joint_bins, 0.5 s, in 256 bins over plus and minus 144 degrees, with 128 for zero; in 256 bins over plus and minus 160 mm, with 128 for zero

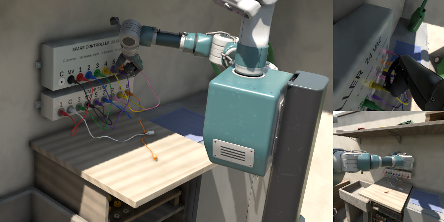R joints 85 60 -82 84 53 -93 140, 631 -432 210, 49 7 -87, -28 -93 -23, 1, tips 18 36 106, 18 58 107, 6 46 62, -10 44 55, -22 42 51. Torso joints 729. Base. Camera -255 1251 864, 35 -86 -38, -91 -41 9

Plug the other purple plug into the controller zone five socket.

128 127 128 125 129 128 126 0 128 128 128 128 128 128 128 128 128 128 128 128 128 128 128 128 128 128 128
